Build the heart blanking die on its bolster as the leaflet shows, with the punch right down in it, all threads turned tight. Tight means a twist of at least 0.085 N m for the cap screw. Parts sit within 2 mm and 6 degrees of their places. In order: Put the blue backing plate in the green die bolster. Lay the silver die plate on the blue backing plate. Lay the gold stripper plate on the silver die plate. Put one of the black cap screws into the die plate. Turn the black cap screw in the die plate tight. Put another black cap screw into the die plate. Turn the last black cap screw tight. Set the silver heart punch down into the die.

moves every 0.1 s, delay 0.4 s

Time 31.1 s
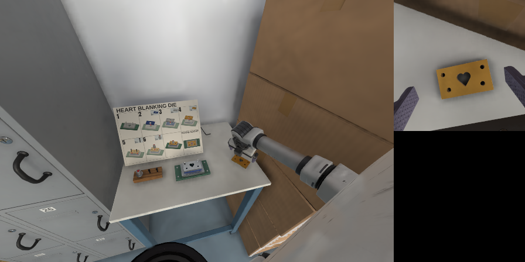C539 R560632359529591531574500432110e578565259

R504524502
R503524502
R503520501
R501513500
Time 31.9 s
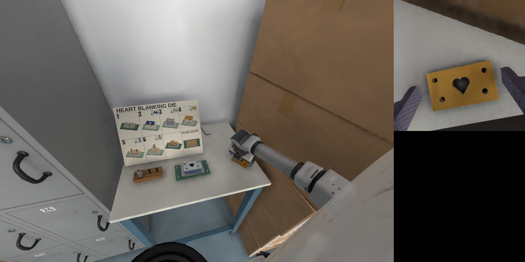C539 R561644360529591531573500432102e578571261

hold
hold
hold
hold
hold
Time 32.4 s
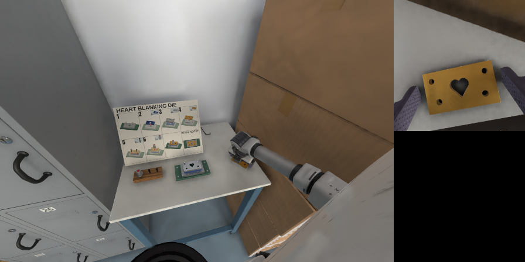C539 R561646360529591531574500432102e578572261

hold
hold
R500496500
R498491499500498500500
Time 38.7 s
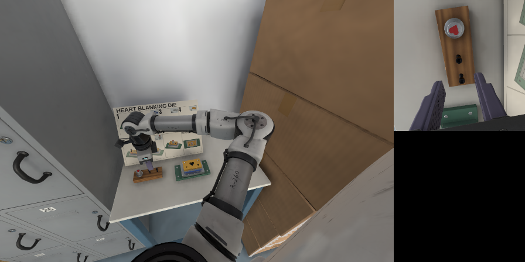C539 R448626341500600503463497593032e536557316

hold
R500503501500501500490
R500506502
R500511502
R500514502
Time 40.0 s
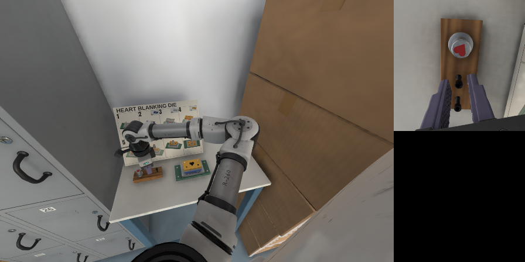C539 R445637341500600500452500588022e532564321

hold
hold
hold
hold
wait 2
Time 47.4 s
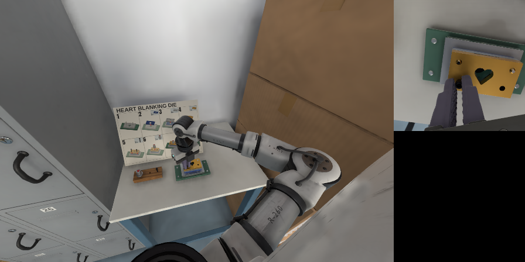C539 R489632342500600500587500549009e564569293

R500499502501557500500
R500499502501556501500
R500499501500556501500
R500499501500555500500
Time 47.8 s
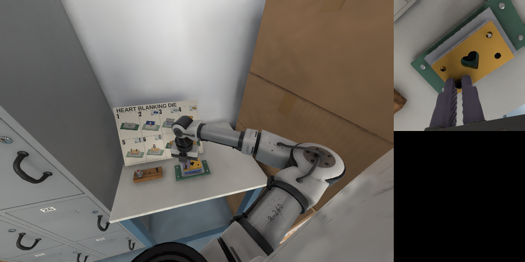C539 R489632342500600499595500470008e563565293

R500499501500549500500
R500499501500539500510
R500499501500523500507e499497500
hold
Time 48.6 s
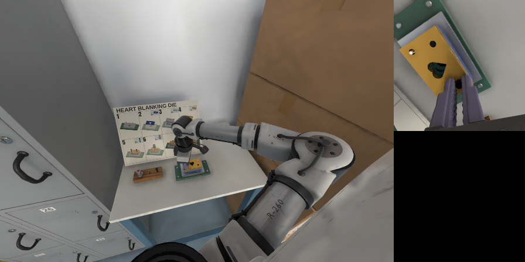C539 R489632343500600500488500401008e561557293

hold
R500500500500485500500
R501500500500469500500
R501500500500455500500
R500500500500447500500
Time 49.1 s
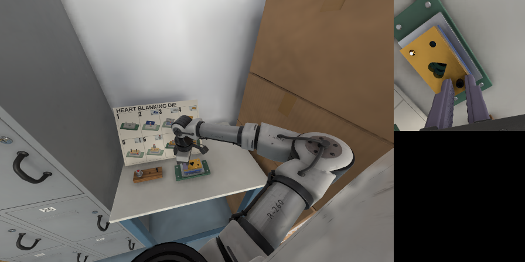C539 R489632343500600500487500401015e561557293

R500500500501443500500
R500500500501443499500
R500500500501443499500e502514502
R500500500500443499500
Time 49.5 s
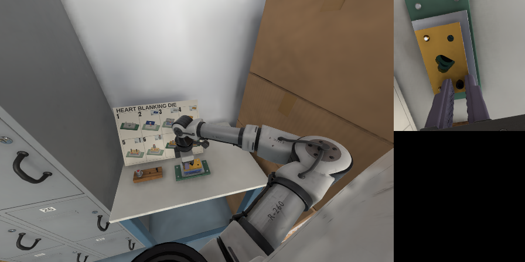C539 R489632343500600500535500406015e562559293

R500500500500442500500
R500500500500442500500
R500500500500443499500
R500500500501443499500
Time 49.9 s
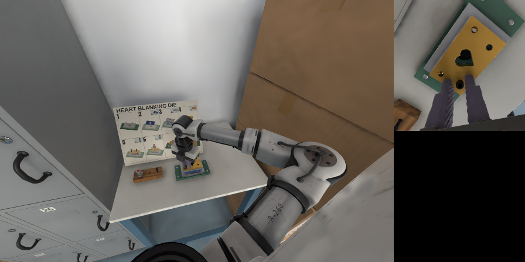C539 R489632343500600500593500463015e563564293

R500500500501442500500
R501500500500442500500
R500500500500443499500
R500500500500443499500
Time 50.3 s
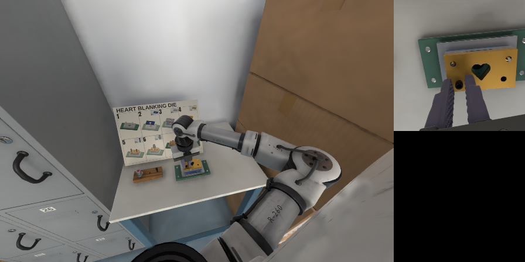C539 R489632343500600500590500544015e564568294

R500500500500443499500e500511502
R500500500500443500500
R500500500500442500500
R500500500501442500500
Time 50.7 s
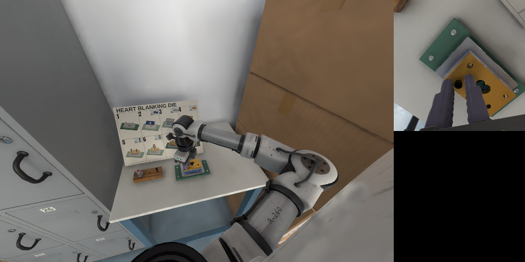C539 R489632343500600500527500596015e564571294

R500500500501443499500
R500500500500443499500
R500500500500442499500
R500500500500442499500
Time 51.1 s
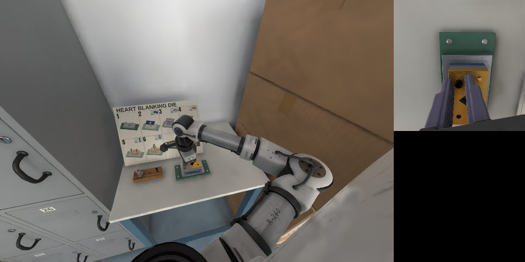C539 R489632343500600500447500585015e565575294

R500500500500443499500
R500500500500444500500
R501500500500451500500
R501500500501461500484
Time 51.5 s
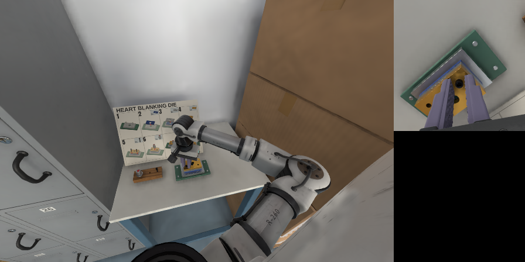C539 R489632343500600500401500517015e565577294

R500500500501477500500
R500500500500491500500
hold
hold
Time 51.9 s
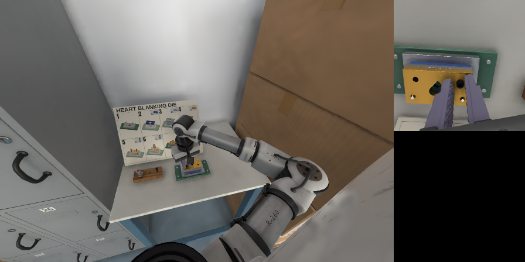C539 R489632343500600500416500445015e565579294

hold
hold
hold
R501500501500516499500
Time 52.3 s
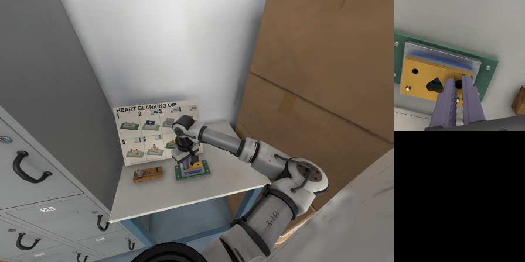C539 R489632342499600500425499434009e565580294

R501500501500532499500
R501500501500546500500e500499500
R501500502500554500500
R501500502500558500500
R501501502500558500500
R501501502501559500500
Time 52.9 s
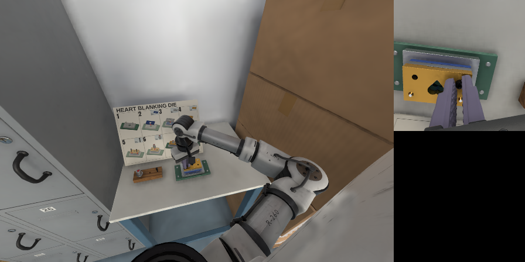C539 R489632342500600500413500451009e565579295

R501501502501559500500
R501501502501559501500e500497499
R501501502500559501500
R501501502500559501500
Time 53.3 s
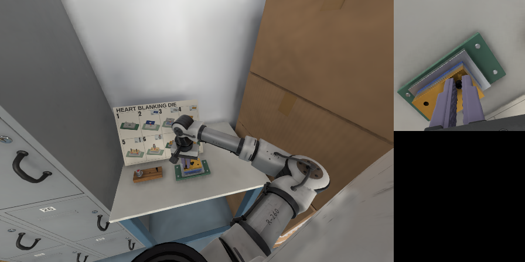C539 R489632343500600499404501528009e564577295

R501501502500559500500
R501501502501558500500
R501501502501558500500
R501501502500559500500
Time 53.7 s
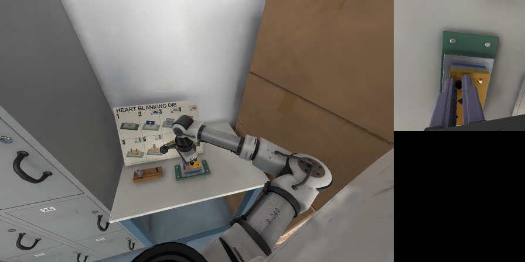C539 R489632343500600499457501590009e564575295

R501501502500559500500e499494500
R500501502500559500500
R500501502500559500500
R500501502501559500500
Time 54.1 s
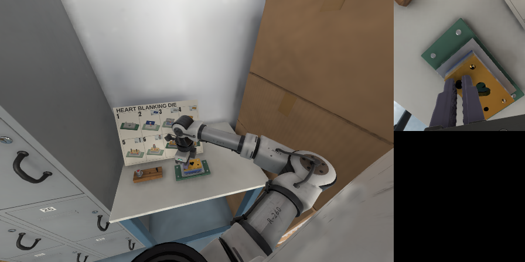C539 R489632343500600500537500593009e564572294

R500501502501559501500
R500501501501559501500e500493498
R500501501500558501500
R500501501500558501500
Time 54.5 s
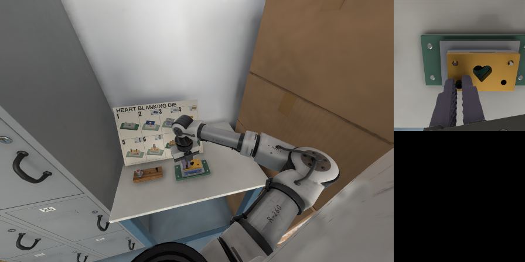C539 R489632343500600499594500534009e564569294

R500501501500559500500
R500501501500559500500
R500501501500557501500
R500501501500550501500e498492499
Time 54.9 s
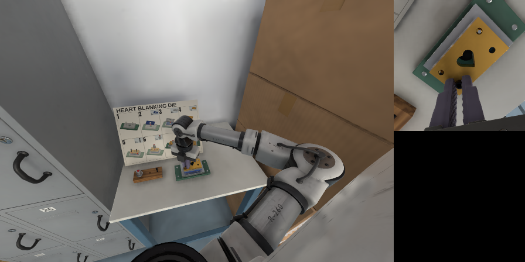C539 R489632343500600500588500453009e563565293

R499501502500541500510
R499501502500525500507
hold
hold
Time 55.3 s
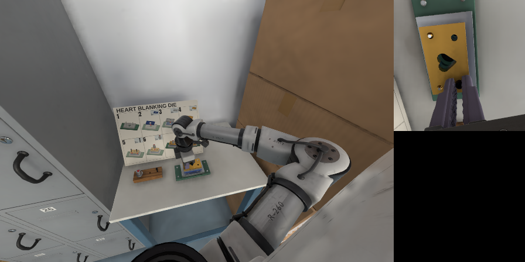C539 R489632343500600500524500403009e562560293

R500501501
hold
hold
hold
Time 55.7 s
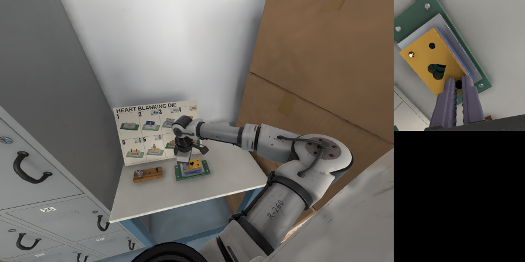C539 R489632343500600500486500401014e562558293

R500500500500485500500
R500500499500469500500
R500500500500455500500
R500500500501447499500
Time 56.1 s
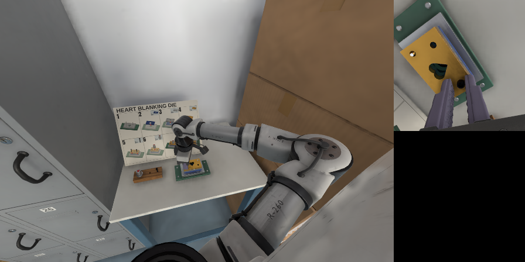C539 R489632343500600500486500401016e562558293

R500500500501443499500e503514501
R500500499500443499500
R500500500500443500500
R500500500500442500500
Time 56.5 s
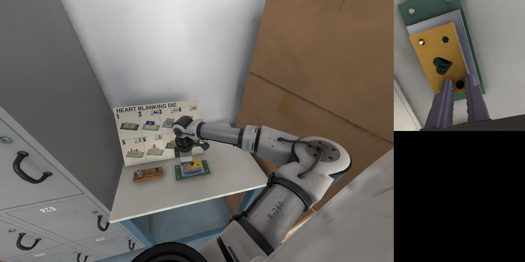C539 R489632343500600500525500403016e562560293

R500500500500442499500
R500500500501442499500
R500500500501443500500
R500500500500443499500
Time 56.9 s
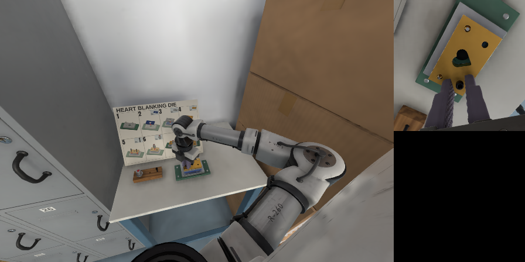C539 R489632343500600500588500453016e563565293

R500500500500442499500
R500500500500442499500
R500500500500443500500e501511501
R500500500500443500500
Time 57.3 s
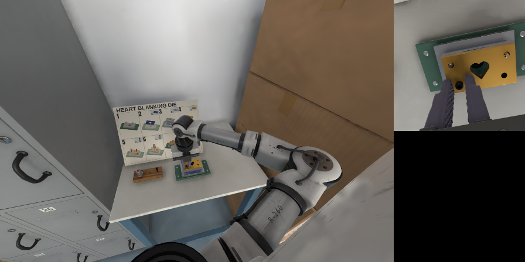C539 R489632343500600500594500534016e564569293

R500501500500442499500
R500500500501442499500
R500500500500443500500
R500500500500443500500
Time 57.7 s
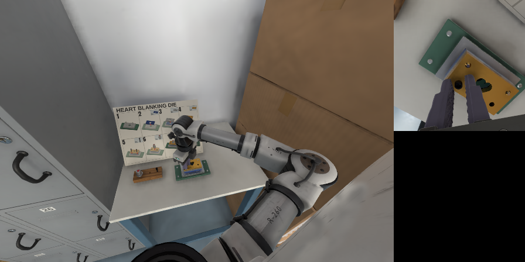C539 R489632343500600500538500593016e564572294

R500500500500442499500
R500500500501442499500
R500500500500443499500e499509502
R500500500500443499500
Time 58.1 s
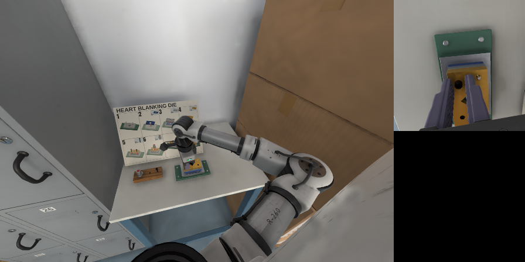C539 R489632343500600500456500590016e565575294

R500500500500442499500
R501500500500443499500
R500500500500451500500
R500500500500461500484
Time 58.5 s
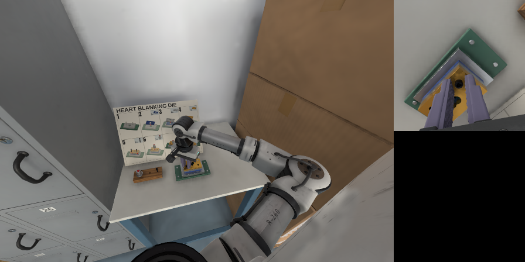C539 R489632343500600500404500528016e565578295

R500500500500477500500
hold
hold
hold
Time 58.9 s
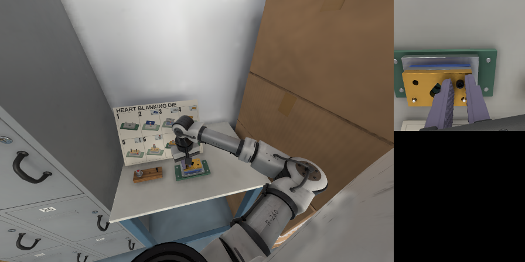C539 R489632343500600500413500451016e564580295

hold
hold
hold
R501500501501515500500
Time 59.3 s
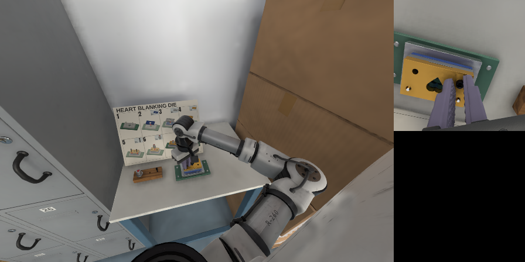C539 R489632343500600500425500434009e565580295

R501500501500531500500
R501500501500545500500
R501500501500553500500
R501500501500557500500e500498500
R501500501500558500500
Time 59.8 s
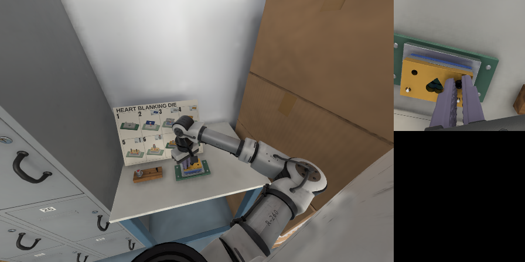C539 R489632343500600500420500440009e565580295

R500500501500559501500
R500500501500559501500
R500500501500558501500
R500500501500558500500
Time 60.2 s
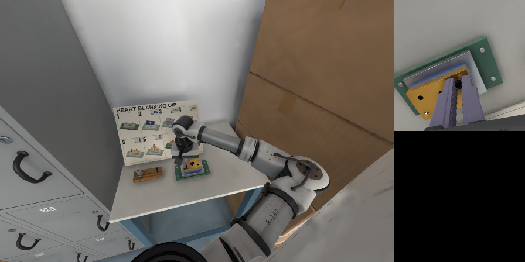C539 R489632343500600500400500507008e565578295

R500500501500558500500
R500500501501558501500e500497499
R500500501501558501500
R500500501501558501500
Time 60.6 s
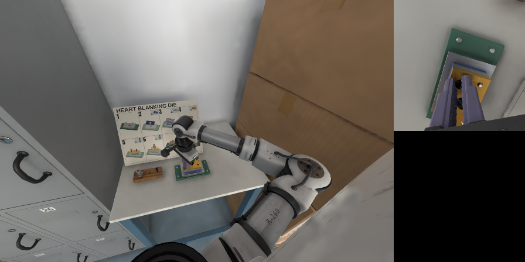C539 R489632343500600500439500579008e564576294

R500500501500558501500
R500500501500559501500
R500500502500559500500
R500500502500558500500
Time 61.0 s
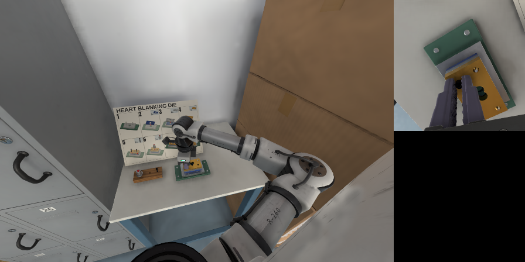C539 R489632343500600500517500598008e564574294

R500500502500558501500
R500500502501558501500
R500500502501558500500e500494499
R500500502500558500500
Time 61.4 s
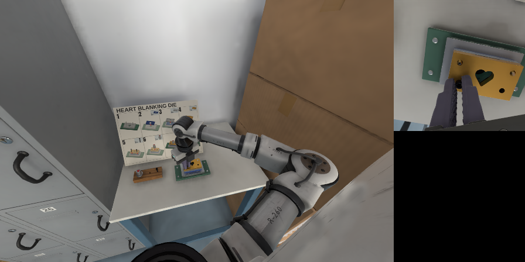C539 R489632343500600500585500553008e564571294

R500500502500558501500
R500500502500559501500
R500500502501559500500
R500500501500557500500
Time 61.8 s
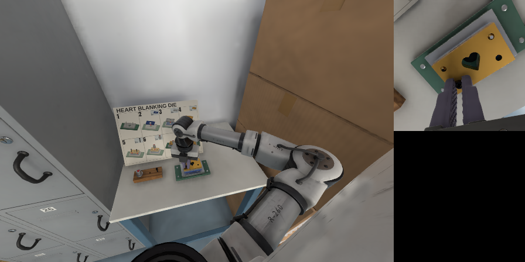C539 R489632343500600500596500473008e564567294

R500500501500550500500
R500499501500540500510
R500499501500524500507
hold
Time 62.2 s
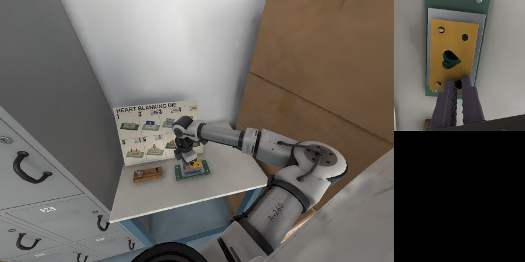C539 R489632343500600500544500410008e563563293

R500500500
hold
hold
hold
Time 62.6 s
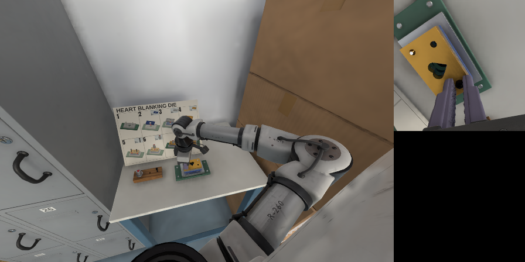C539 R489632343500600500488500401018e562559293

hold
R500500500500485500500e503508500
R500500500501469500500
R500500500501455500500
R500500500500447499500
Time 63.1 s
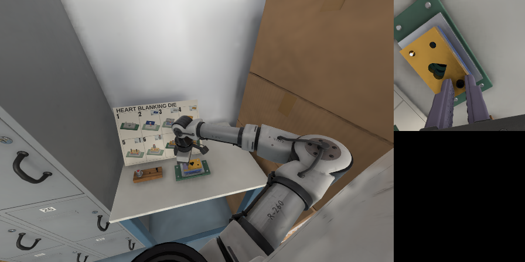C539 R489632343500600500487500401015e562558293

R500500500500443499500
R500500500500443499500
R500500500500443499500
R500500500501442500500
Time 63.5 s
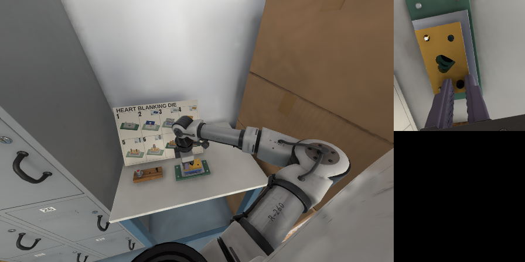C539 R489632343500600500535500406015e563562293

R500500500501442500500e502512500
R500500500500443499500
R500500500500443499500
R500500500500442499500
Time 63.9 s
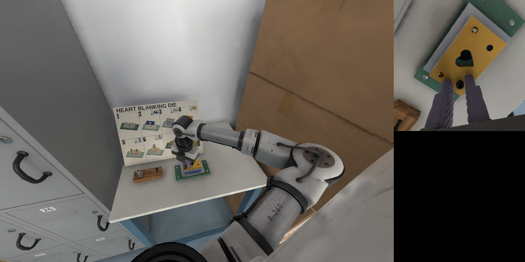C539 R489632343500600500593500463015e563565293

R500500500501442499500
R500500500501443500500
R501500500500443500500
R501500500500443499500e499509502
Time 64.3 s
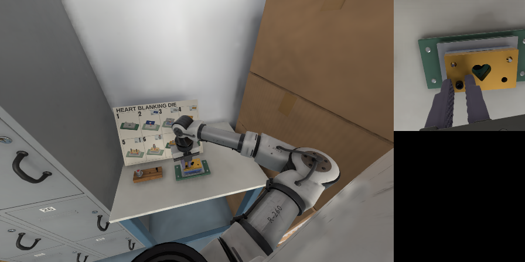C539 R489632343500600500590500544015e564569294

R500500500500442499500
R499500500500442499500
R500500500500443499500
R500500500501443499500
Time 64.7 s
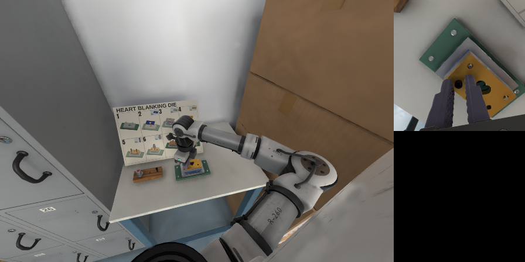C539 R489632343500600500527500596015e565572294

R500500500500442500500
R500500500500442499500
R500501500500443499500
R500500500500443499500
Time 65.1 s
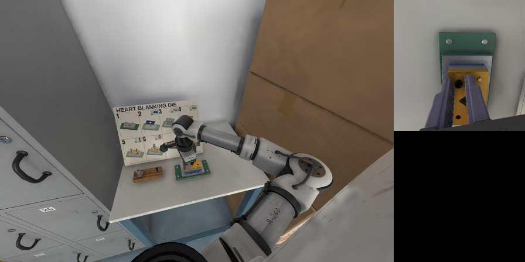C539 R489632343500600500447500585015e564575294

R500500500500443499500
R500500500500444499500
R500500500500450500500e499508501
R501500501500460500484
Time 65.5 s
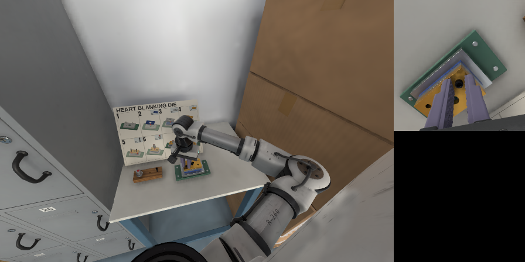C539 R489632343500600500401500517015e565577294

R501500500500477500500
R500500500
hold
hold
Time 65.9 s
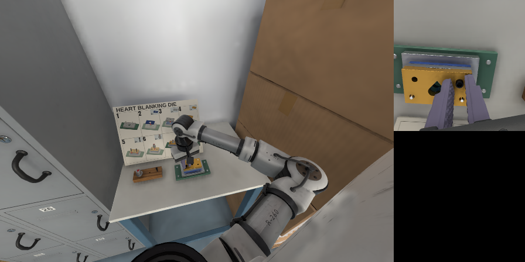C539 R489631343500600500417500444015e564579295

hold
hold
hold
R501501501501515500500
